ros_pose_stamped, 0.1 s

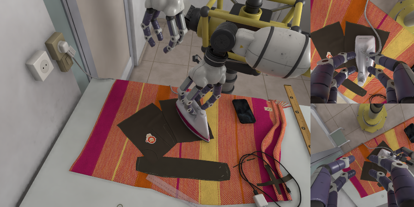R 487 -298 313, 0 0 -100, 19 98 0, 50, tips 29 -38 234, 29 38 235, -29 38 235, -29 -38 235. L 590 -80 112, 15 -12 -98, -76 62 -19, 45, tips 29 35 234, 29 -35 234, -29 -35 234, -29 33 233. Camera 1212 34 837, -57 -29 -77, -46 89 0
right_pose: {position: {x: 0.4870, y: -0.2983, z: 0.3135}, orientation: {x: -0.096, y: -0.995, z: 0.000, w: 0.000}}
right_gripper: {position: 0.0497}
right_thumb: {thumb_x: 0.0295, thumb_y: -0.0376, thumb_z: 0.2345}
right_index: {index_x: 0.0295, index_y: 0.0377, index_z: 0.2346}
right_middle: {middle_x: -0.0295, middle_y: 0.0377, middle_z: 0.2346}
right_ring: {ring_x: -0.0295, ring_y: -0.0377, ring_z: 0.2346}
left_pose: {position: {x: 0.5898, y: -0.0797, z: 0.1119}, orientation: {x: -0.426, y: 0.900, z: -0.086, w: 0.041}}
left_gripper: {position: 0.0447}
left_thumb: {thumb_x: 0.0295, thumb_y: 0.0352, thumb_z: 0.2336}
left_index: {index_x: 0.0295, index_y: -0.0351, index_z: 0.2335}
left_middle: {middle_x: -0.0295, middle_y: -0.0352, middle_z: 0.2336}
left_ring: {ring_x: -0.0295, ring_y: 0.0327, ring_z: 0.2334}

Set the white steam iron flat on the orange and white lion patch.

right_pose: {position: {x: 0.4866, y: -0.2984, z: 0.3138}, orientation: {x: -0.096, y: -0.995, z: 0.000, w: 0.000}}
right_gripper: {position: 0.0494}
right_thumb: {thumb_x: 0.0295, thumb_y: -0.0378, thumb_z: 0.2350}
right_index: {index_x: 0.0295, index_y: 0.0374, index_z: 0.2347}
right_middle: {middle_x: -0.0295, middle_y: 0.0374, middle_z: 0.2347}
right_ring: {ring_x: -0.0295, ring_y: -0.0374, ring_z: 0.2347}
left_pose: {position: {x: 0.5903, y: -0.0806, z: 0.1079}, orientation: {x: -0.426, y: 0.900, z: -0.088, w: 0.041}}
left_gripper: {position: 0.0466}
left_thumb: {thumb_x: 0.0295, thumb_y: 0.0382, thumb_z: 0.2346}
left_index: {index_x: 0.0295, index_y: -0.0382, index_z: 0.2345}
left_middle: {middle_x: -0.0295, middle_y: -0.0382, middle_z: 0.2345}
left_ring: {ring_x: -0.0295, ring_y: 0.0377, ring_z: 0.2344}
